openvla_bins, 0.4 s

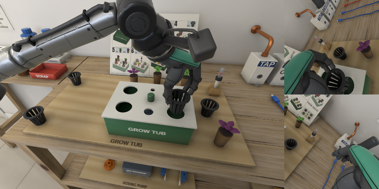R 360 -51 205, 2 77 64, 10 -63 77, 96, tips 15 -12 123, 21 106 124, 4 106 125, -13 107 122, -28 104 102. L 93 -1 348, 4 76 65, -82 39 -41, 52, tips 15 -13 125, 24 -80 125, 6 -81 125, -9 -41 59, -21 -40 54. Base. Head 6 29. Camera 389, -2 -77 -63

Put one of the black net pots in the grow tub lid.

128 128 128 128 128 128 255 128 128 128 128 128 128 128 128 128 128 128 128 128 128 128 129 143 140 126 128 128 98 128 128 128 128 128 128 128 128 128 128 128 128 128 128 128 128 128 128 128 128
